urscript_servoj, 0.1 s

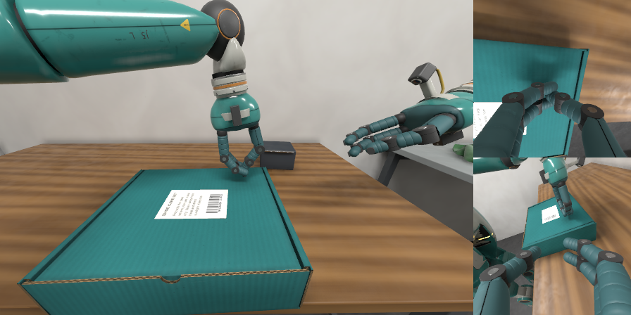R joints 35 53 -12 87 -60 86 -143, 448 -214 986, -6 91 -42, 96 -7 -29, 31, tips 0 -24 146, 12 24 147, -12 24 147. L joints 79 27 -58 80 -104 89 -21, 499 -17 919, 3 -17 -98, 7 -98 18, 0, tips 0 -1 142, 12 0 144, -12 -2 144. Torso joints 484. Base. Head 0 24. Camera 200 0 1075, 91 0 -40, 0 -100 0
servoj([0.6196, 0.9334, -0.2037, 1.5164, -1.0445, 1.5039, -2.5044]) # right
rq_move(192) # right
set_thumb([0.000, -0.024, 0.146]) # right
set_index([0.012, 0.024, 0.147]) # right
set_middle([-0.012, 0.024, 0.147]) # right
servoj([1.3813, 0.4627, -1.0054, 1.3878, -1.8196, 1.5480, -0.3720]) # left
rq_move(255) # left
set_thumb([0.000, -0.001, 0.142]) # left
set_index([0.012, 0.000, 0.144]) # left
set_middle([-0.012, -0.002, 0.144]) # left
set_torso([0.484])
set_base([0.000, 0.000, 0.0000])
set_head([0.0000, 0.4163])

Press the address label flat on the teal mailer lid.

servoj([0.6848, 0.9007, -0.2689, 1.5380, -1.1259, 1.4659, -2.4778]) # right
rq_move(202) # right
set_thumb([0.000, -0.021, 0.145]) # right
set_index([0.012, 0.021, 0.146]) # right
set_middle([-0.012, 0.021, 0.146]) # right
servoj([1.3491, 0.5268, -0.9971, 1.4897, -1.8091, 1.5603, -0.3426]) # left
set_thumb([0.000, -0.017, 0.132]) # left
set_index([0.012, 0.013, 0.137]) # left
set_middle([-0.012, 0.010, 0.138]) # left
